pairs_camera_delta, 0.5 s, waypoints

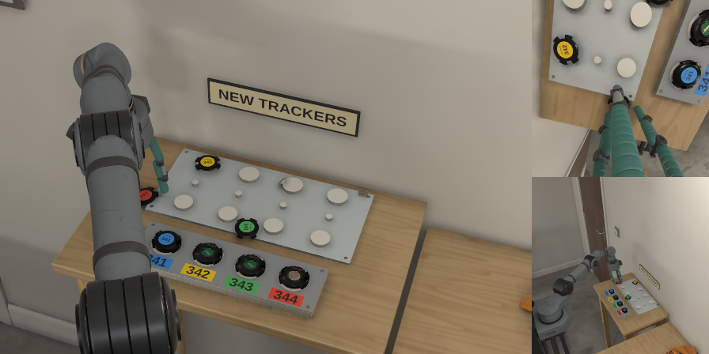R -230 24 1543, 12 66 74, 61 53 -58, 57. Base. Camera 1104, 1 -73 -69

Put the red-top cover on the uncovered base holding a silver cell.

position x=+2 y=-1 z=+2 rotation rx=+0.1 ry=-0.2 rz=+0.0 | base forward=+0 left=+0 turn_left=+0.0
